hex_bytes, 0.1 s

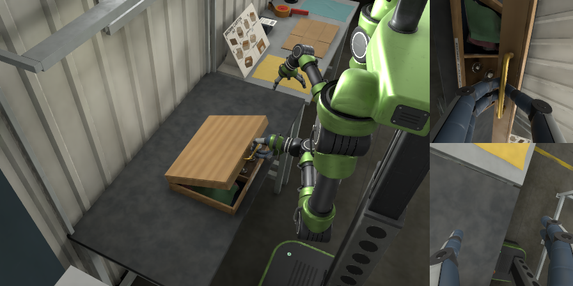R 367 1187 1518, 20 96 21, 98 -19 -5, 126, tips 0 -75 146, 12 74 146, -12 74 146. L 163 1164 1061, -66 68 33, -61 -74 30, 0, tips 0 9 145, 12 -5 145, -12 -4 145. Base. Camera 1357, 0 73 69, 100 0 0

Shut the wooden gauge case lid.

8008008008008008000008008008008008008008008008008057B9819800800800FFF800800800800800800800800800800800800
